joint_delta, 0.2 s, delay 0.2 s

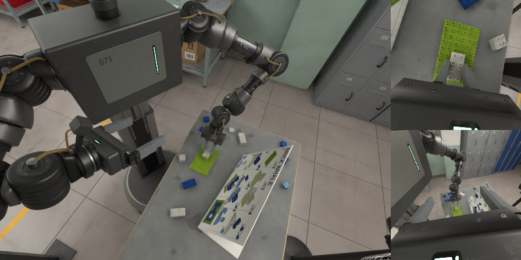R joints 60 46 -31 140 -55 25 -99, 338 -80 1328, -19 93 -31, 94 26 22, 110. L joints 52 53 -122 121 -4 -36 -128, 283 215 836, 19 -41 -89, -91 -42 0, 30. Torso joints 892. Base. Camera 620 -146 1715, -45 36 -82, 60 80 3

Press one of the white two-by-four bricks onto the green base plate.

R500500500499500500499500 L497494501490498500503470 B500500500
